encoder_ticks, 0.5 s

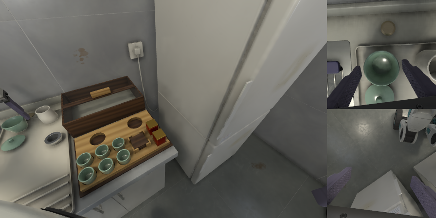R joints 6 109 19 135 121 -93 48, 270 -320 1000, 0 0 -100, 0 100 0, 128. L joints 71 93 -74 66 -92 78 24, 341 741 859, 11 14 -98, 77 -63 0, 88. Torso joints 300. Base. Camera 150 19 1273, 70 17 -69, 23 -97 0
2115,3293,2261,3587,3425,994,2598,128,2851,3104,1203,2795,1004,2934,2322,88,300,0,0,2048

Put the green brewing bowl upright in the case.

2115,3294,2262,3587,3426,995,2598,128,2836,3107,1189,2800,1018,2903,2325,37,300,0,0,2048
